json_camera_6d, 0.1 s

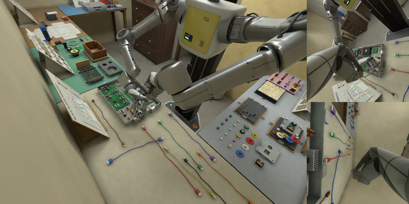R -84 74 784, -14 97 -19, 96 9 -25, 5, tips 16 36 133, 18 65 135, 7 48 68, -11 46 60. L -20 -29 608, -49 57 66, -6 74 -67, 5, tips 16 -35 134, 17 -64 135, 7 -49 67, -11 -47 60. Base. Camera 760, 7 -67 -74
{"right": {"position": [-0.084, 0.074, 0.784], "rotation": [0.227, 0.218, 0.949, 0.964, 0.085, -0.251], "gripper": 0.005, "thumb": [0.016, 0.036, 0.133], "index": [0.018, 0.065, 0.135], "middle": [0.007, 0.048, 0.068], "ring": [-0.011, 0.046, 0.060]}, "left": {"position": [-0.020, -0.029, 0.608], "rotation": [0.871, 0.366, 0.328, -0.057, 0.738, -0.672], "gripper": 0.005, "thumb": [0.016, -0.035, 0.134], "index": [0.017, -0.064, 0.135], "middle": [0.007, -0.049, 0.067], "ring": [-0.011, -0.047, 0.060]}, "base": [0.000, 0.000, 0.000]}

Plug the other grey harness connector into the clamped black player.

{"right": {"position": [-0.087, 0.072, 0.782], "rotation": [0.240, 0.191, 0.952, 0.952, 0.145, -0.269], "gripper": 0.000, "thumb": [0.020, 0.074, 0.115], "index": [0.024, 0.027, 0.114], "middle": [0.007, 0.048, 0.068], "ring": [-0.011, 0.045, 0.061]}, "left": {"position": [-0.016, -0.033, 0.612], "rotation": [0.870, 0.271, 0.412, 0.082, 0.745, -0.662], "gripper": 0.000, "thumb": [0.021, -0.075, 0.114], "index": [0.025, -0.025, 0.113], "middle": [0.007, -0.049, 0.067], "ring": [-0.011, -0.047, 0.060]}, "base": [0.000, 0.000, 0.000]}
